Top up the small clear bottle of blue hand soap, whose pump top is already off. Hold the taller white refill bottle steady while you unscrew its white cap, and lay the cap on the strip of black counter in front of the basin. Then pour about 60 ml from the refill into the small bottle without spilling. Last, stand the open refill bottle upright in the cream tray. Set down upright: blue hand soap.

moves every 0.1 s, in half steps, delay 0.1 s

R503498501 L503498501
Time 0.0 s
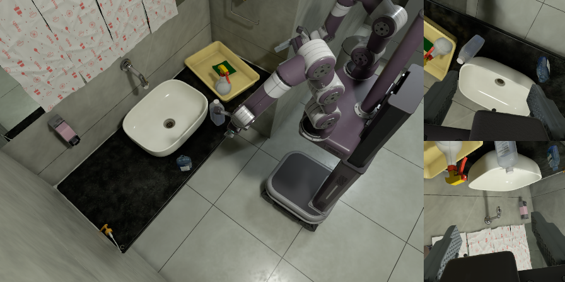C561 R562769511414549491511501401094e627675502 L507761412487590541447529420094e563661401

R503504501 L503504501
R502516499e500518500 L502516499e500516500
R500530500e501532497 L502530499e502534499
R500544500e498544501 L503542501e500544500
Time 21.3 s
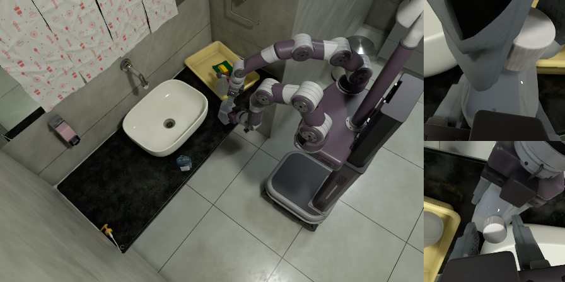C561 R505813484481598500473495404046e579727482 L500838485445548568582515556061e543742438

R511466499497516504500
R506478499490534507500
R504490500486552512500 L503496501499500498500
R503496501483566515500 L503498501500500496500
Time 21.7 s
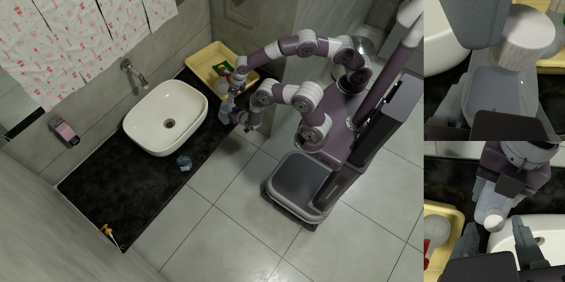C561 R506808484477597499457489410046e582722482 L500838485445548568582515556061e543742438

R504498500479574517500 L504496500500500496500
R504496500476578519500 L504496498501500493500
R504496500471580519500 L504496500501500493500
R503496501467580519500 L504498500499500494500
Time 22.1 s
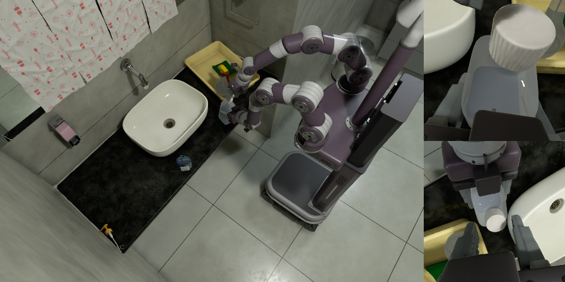C561 R506808484465594500423472443046e586718482 L500838485447550568582511556061e543741437

R503496501465578520500 L503496501499500494500
R504496500462576519500 L503496501501500493500
R504496500460574518500 L504498498501500493500
R505496502458572519500 L504498498501500493500
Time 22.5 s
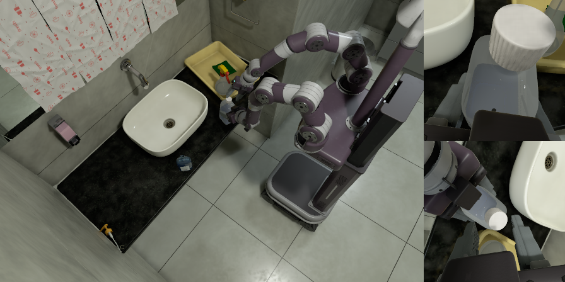C561 R506807484450587500414450511046e590715482 L500838486450554568583506556061e542740437

R504496500454570521500 L504496498500500491500
R504494498452568520500 L504496500499500494500
R504494500449568519500 L503496501500500496500
R504496500447564520500 L504498500500500496500
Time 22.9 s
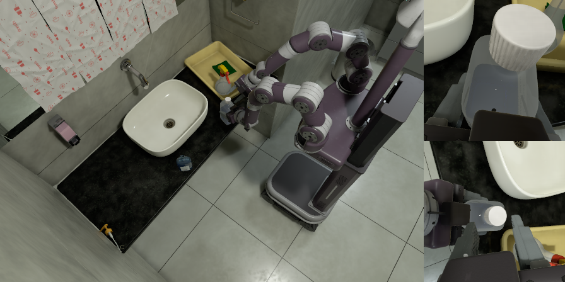C561 R506806484438578501442454567046e593714482 L501839485453557568583502556061e542739437

R504496498446560518500
R506496499446554518500
R504496498454546514500
R504498500462536513500
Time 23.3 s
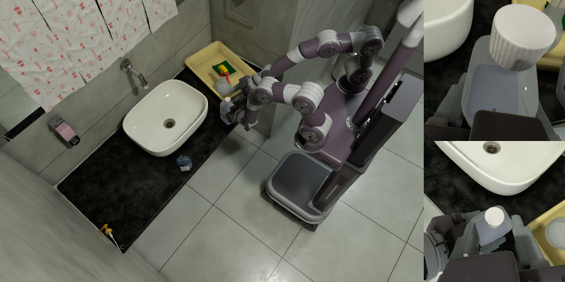C561 R506806484429570501479478595046e604724482 L501839485454557568583500556061e541738437

R504500500473526509500
R504498500483516506500 L502496499
R502496499491508504500
hold
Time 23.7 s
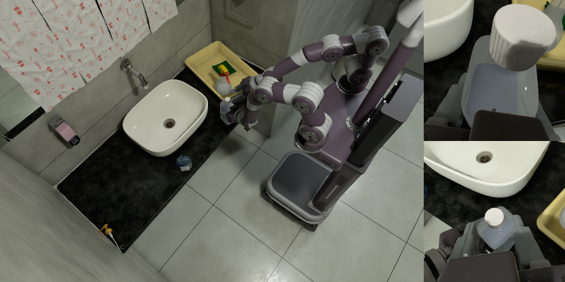C561 R507806484424565502502500600046e609730481 L501839485454557568583500556061e541738437

hold
hold
hold
R493506499
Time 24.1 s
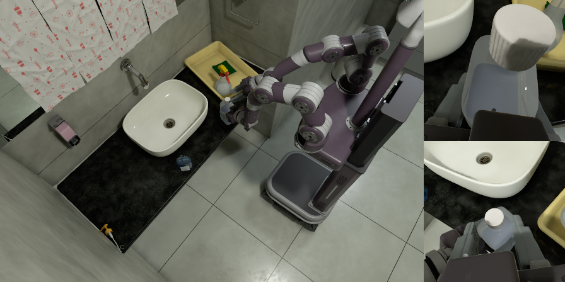C561 R506806484423564502502500600046e610731481 L501839485454557568583500556061e541738437

R480514501
R474518502
R474518502
R476516501
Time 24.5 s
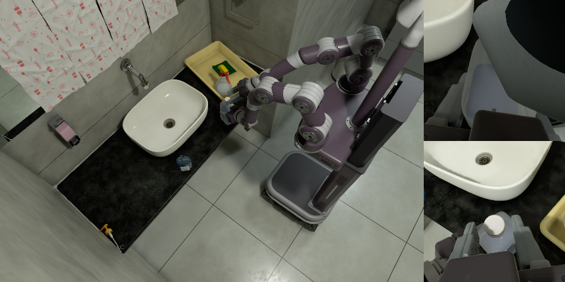C561 R502809484424564502502500600046e606733482 L501839485454557568583500556061e541738437

R479512499
R488506499
hold
hold
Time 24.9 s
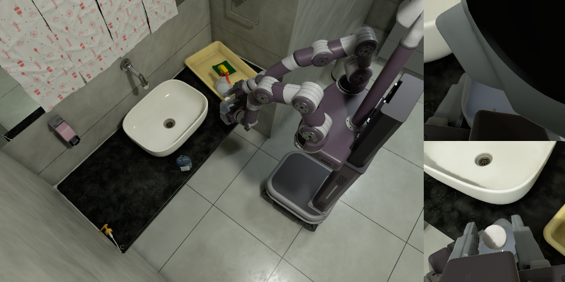C561 R498812484424564502502500600046e601737482 L501839485454557568583500556061e541738437

R504496500500500500493
hold
R503498501500500500493
hold
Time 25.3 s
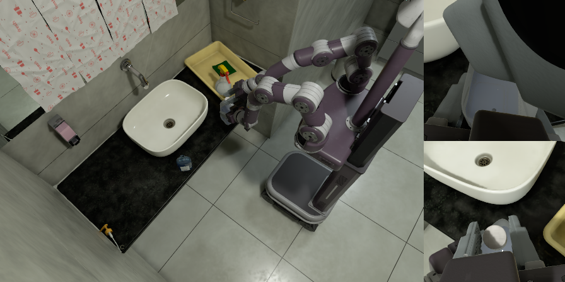C561 R498811484424565502502500600033e601736482 L501839485454557568583500556061e541738437

R503498501500500500493
hold
R503498501500500500493
hold
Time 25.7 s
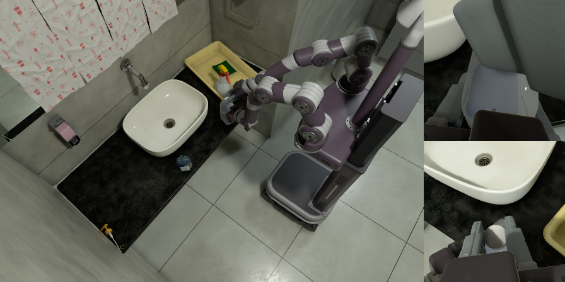C561 R498811485424565501502500600028e601736482 L501839485454558568583501555061e542738437

R504498500500500500493
R504498500500500500504
R503494501
R503478501
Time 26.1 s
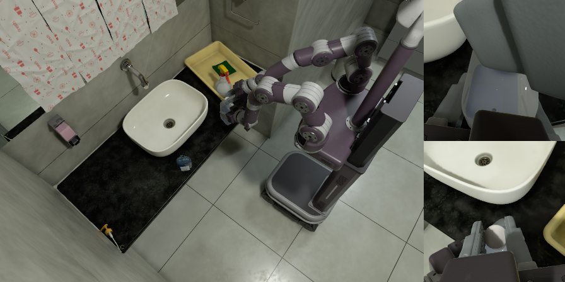C561 R498811484424565501502500600028e601736482 L501839485454558568583501556061e542738437

R506460499
R513454500
R520462499
R516478501
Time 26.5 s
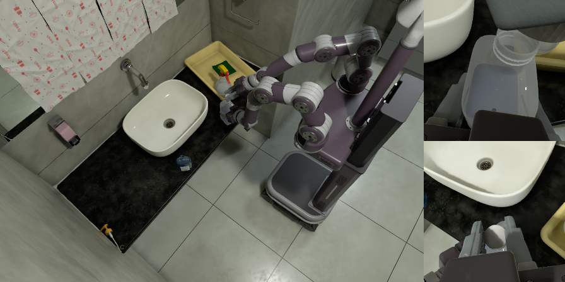C561 R499804484424565501502500600028e602730482 L501839485454557568583500556061e541738436

R507492501
hold
hold
hold
